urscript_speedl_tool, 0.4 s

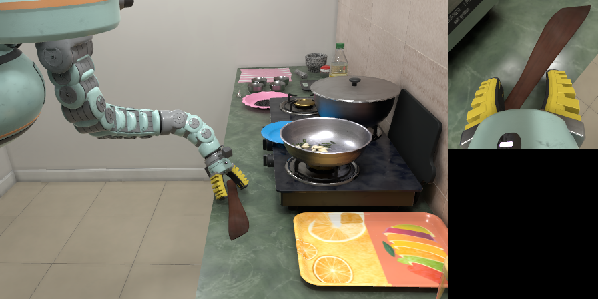R -7 643 1069, 45 76 -47, -72 0 -70, 62. Camera 670, -2 43 90, 100 5 0

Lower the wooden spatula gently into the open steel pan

speedl(in_tool([-0.012, -0.001, 0.013, 0.00, 0.00, 0.00]), a=5)
rq_move(77)
